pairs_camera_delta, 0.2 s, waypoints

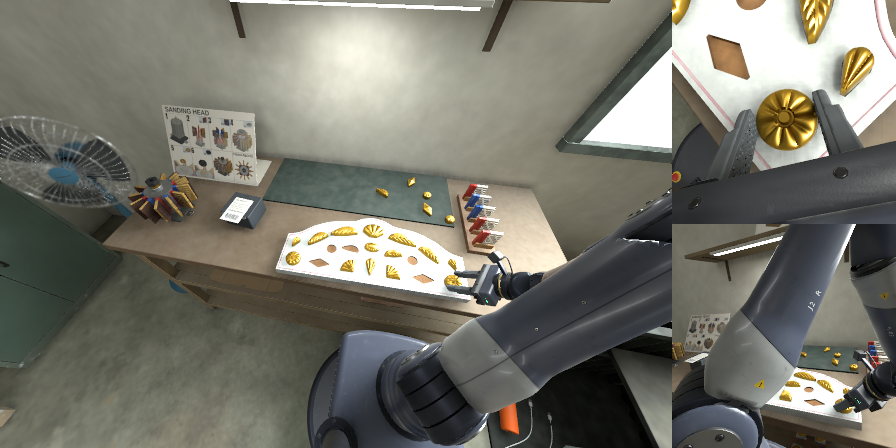R 371 178 698, -51 13 85, 64 -61 48, 49. Base. Camera 707, 0 -61 -79

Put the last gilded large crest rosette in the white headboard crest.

position x=+0 y=+2 z=+3 rotation rx=+0.0 ry=+0.1 rz=+0.0 grip=-5
